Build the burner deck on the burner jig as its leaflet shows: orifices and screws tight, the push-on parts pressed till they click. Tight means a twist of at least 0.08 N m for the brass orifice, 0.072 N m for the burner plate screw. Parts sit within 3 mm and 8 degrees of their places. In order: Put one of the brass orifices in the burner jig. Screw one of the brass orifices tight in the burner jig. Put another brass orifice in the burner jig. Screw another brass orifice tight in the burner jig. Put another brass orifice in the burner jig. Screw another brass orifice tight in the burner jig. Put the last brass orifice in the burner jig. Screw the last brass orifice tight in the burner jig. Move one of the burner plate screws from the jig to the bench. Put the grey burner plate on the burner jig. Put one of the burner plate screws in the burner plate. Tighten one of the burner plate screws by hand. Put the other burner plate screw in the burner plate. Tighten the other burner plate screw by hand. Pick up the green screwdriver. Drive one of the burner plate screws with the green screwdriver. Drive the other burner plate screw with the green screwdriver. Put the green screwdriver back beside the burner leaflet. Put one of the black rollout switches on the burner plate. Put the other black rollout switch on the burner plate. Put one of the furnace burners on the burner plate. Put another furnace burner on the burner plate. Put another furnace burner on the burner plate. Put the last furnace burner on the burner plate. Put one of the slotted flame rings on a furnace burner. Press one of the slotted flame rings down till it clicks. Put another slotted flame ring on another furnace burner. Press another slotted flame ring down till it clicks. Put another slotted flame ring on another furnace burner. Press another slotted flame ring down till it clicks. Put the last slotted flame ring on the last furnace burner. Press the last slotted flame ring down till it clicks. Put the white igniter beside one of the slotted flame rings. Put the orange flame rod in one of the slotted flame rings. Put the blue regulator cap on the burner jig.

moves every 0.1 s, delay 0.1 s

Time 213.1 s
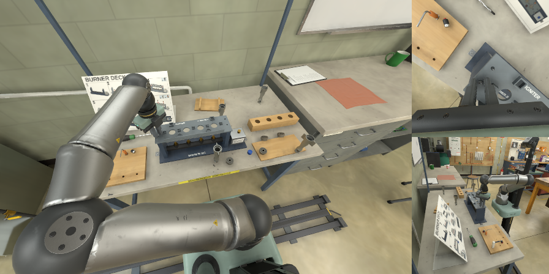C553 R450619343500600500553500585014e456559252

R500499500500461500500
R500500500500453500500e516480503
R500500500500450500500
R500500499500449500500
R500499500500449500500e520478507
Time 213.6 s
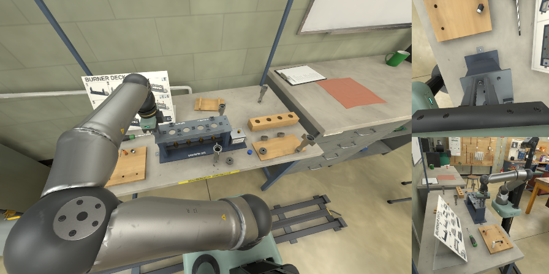C553 R450619343500600500480500598014e464549254

R500500500500450499500
R500500500500450500500
R500499500500450500500e522481510
R500500500500450500500
R499500500500449500500
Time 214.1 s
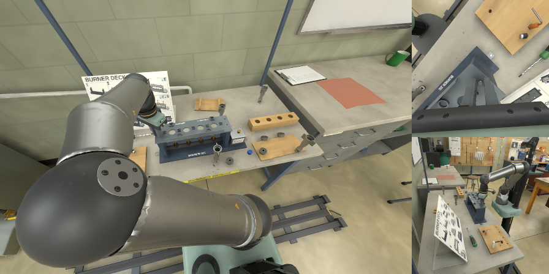C553 R450619342500600500408500538014e476537259

R501499500500449500500e521486512
R500500500500450500500
R500500500500450500500
R501499501500450500500e517490511
R500500500500450500500
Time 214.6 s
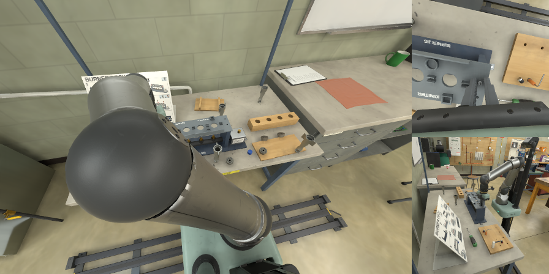C553 R450618342500600500417500444014e488529266

R499501499500450500500
R500500500500450500500e513494509
R500499500500450500500
R500500500500450500500
R501500500500449500500e509497507
